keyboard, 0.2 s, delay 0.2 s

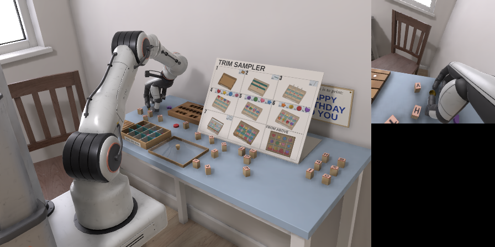R -217 622 1471, -25 97 -9, -45 -3 89, 9, tips 24 45 154, 25 88 156, 9 62 105, -14 57 94, -31 55 84. Base. Camera 623, -4 43 90, 100 8 0

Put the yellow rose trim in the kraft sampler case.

> x6 thumb 0 3 0 index 1 -2 0
